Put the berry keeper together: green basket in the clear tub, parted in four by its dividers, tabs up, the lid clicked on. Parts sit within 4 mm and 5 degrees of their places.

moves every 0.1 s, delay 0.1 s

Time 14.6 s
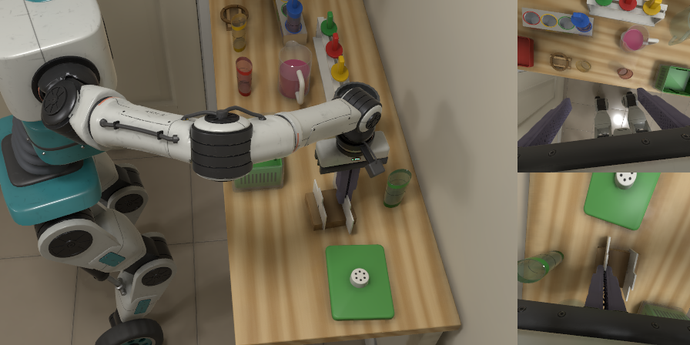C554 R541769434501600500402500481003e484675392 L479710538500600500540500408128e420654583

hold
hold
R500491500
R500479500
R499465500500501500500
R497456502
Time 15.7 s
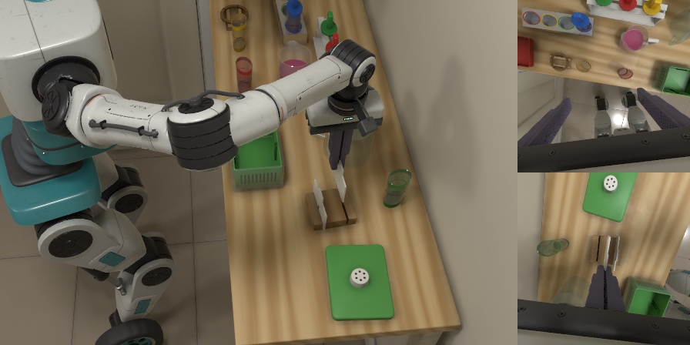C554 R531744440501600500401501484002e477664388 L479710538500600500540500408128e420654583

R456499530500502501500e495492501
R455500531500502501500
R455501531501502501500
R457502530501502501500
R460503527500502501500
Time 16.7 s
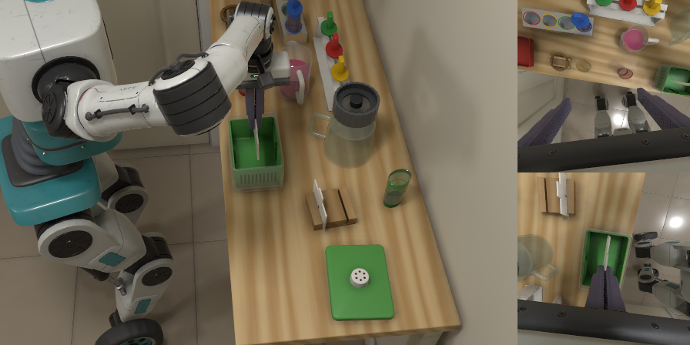C554 R495747464500600500401500490002e475655396 L479710538500600500540500408128e420654583

hold
R501508500
R501516499
R500518499
R500515500
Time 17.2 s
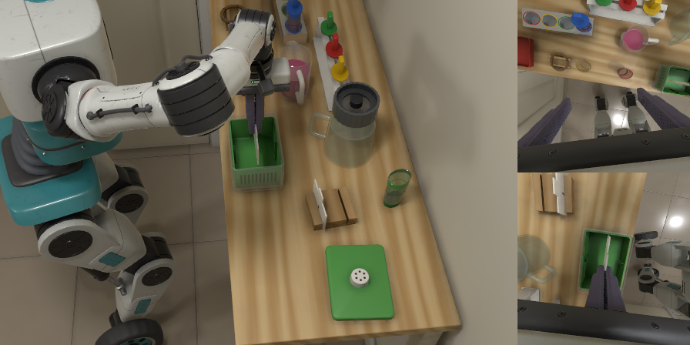C554 R495751464500600500400500490002e476656397 L479710538500600500540500408128e420654583

R500515500e506506502
R500517500e507507502
R500523500e508508505
R500527500
R500523500
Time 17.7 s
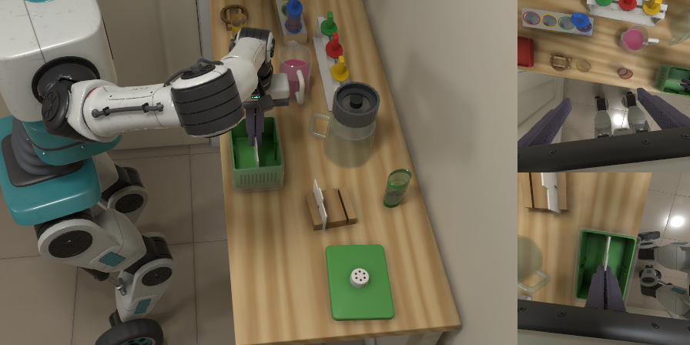C554 R495764464500600500400500490002e481660400 L479710538500600500540500408128e420655583

R500515500
R500507499
hold
hold
R500501500500500500511
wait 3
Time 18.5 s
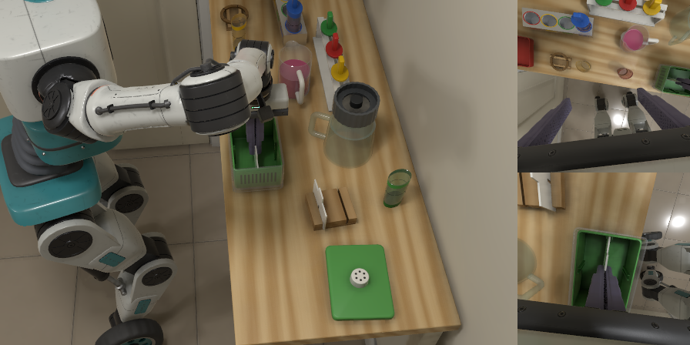C554 R495767464500600500401500490002e482661401 L479710538500600500540500408128e420654583

hold
hold
R500494500500500500511
R500483500
R501475499
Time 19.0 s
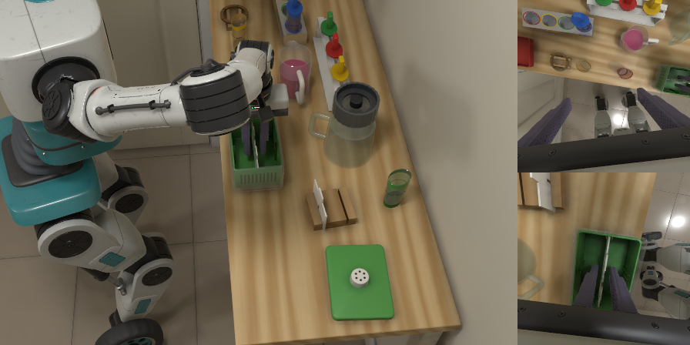C554 R495766464500600500401500490024e481660400 L479710538500600500540500408128e420655583

R504471495
R512474487
R523482475500498500500
R531491466500497500500
R535497462500497500500e493518474
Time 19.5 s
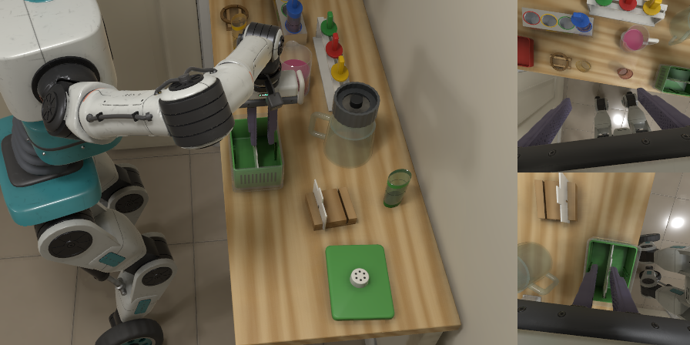C554 R503753456500600500401500488024e475661389 L479710538500600500540500408128e420655583

R537499460499497500500e495518478
R537500460499497500500e495516482
R536501461499498499500
R534502462499498499500
R528504469499498499500
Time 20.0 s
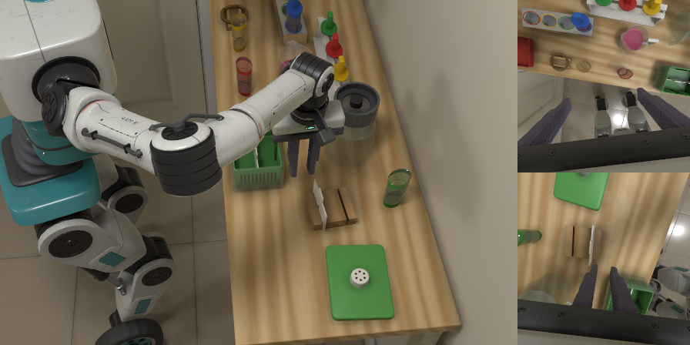C554 R522753434500600501401500483024e473670380 L479710538500600500540500408128e420654583

R519507480
R511507489499499500500
hold
hold
R500500501500500499500
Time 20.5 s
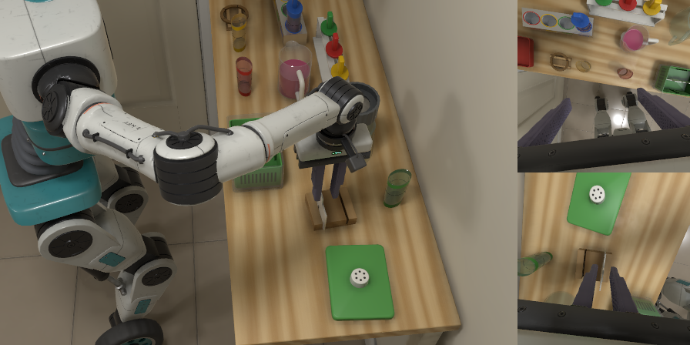C554 R530755426500600500402500481024e473671380 L479710538500600500540500408128e420654583

hold
hold
R499509500
R499518500
R500525500
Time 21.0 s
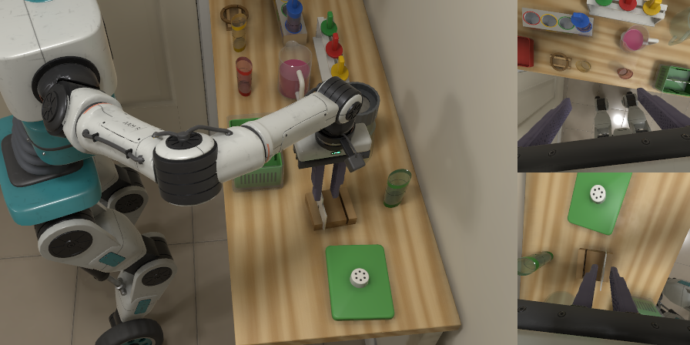C554 R530757426501600500402501481024e473672379 L479710538500600500540500408128e420654583

R500526500
R500521500
R500514500500500500476
R500507500
hold
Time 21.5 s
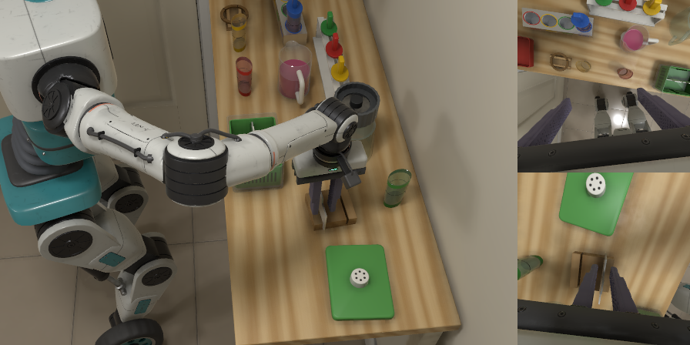C554 R529768426500600500402500481024e476674381 L479710538500600500540500408128e420654583

R500500500
hold
hold
hold
hold
R500490500
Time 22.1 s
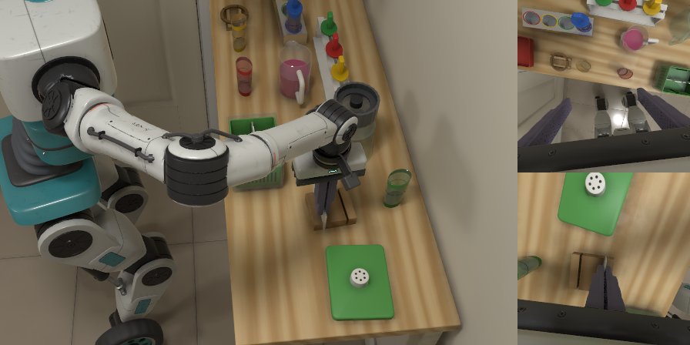C554 R529769426500600500402500481002e476674381 L479710538500600500540500408128e420654583

R500480500500499500500
R499472501500495500500
R499468501500490500500e494496496
R499469501500486500500
R498473503500483501500
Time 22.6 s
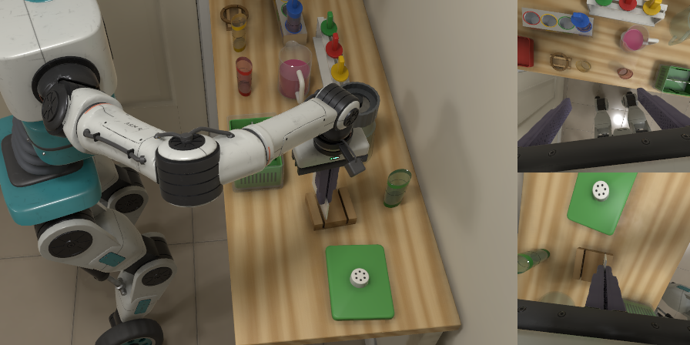C554 R529756427501600500404501471002e473672379 L479710538500600500540500408128e420655583

R495476507500481501500
R492478511499480500500
R488484515499481500500
R486489518500481500500
R485494520500481500500
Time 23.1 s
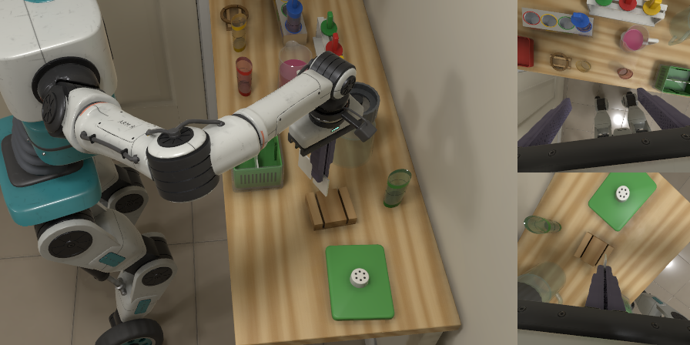C554 R525745432500600500421500439002e472668380 L479710538500600500540500408128e420655583

R484497521500481500500
R483499521501481501500
R483501521501481501500
R484501521500481500500
R484500520500481500500
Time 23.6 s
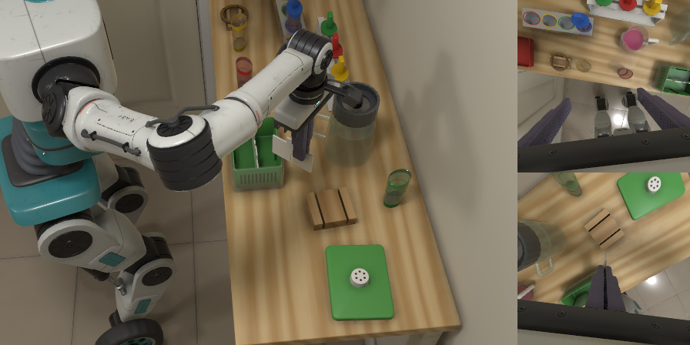C554 R516743444500600500449500414002e473665383 L479710538500600500540500408128e420654583

R484500521500481500500e505498507
R484500521500481500500
R484500521500481500500
R484500521501481501500
R484502520501481501500
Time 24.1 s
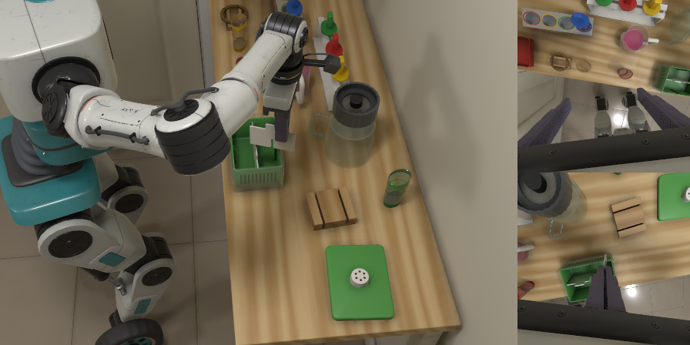C554 R507743455501600499483500401002e476663389 L479710538500600500540500408128e420654583

R484503520500482500500
R487506517500486500500
R490508513501491500500
R495506506501495500500
hold
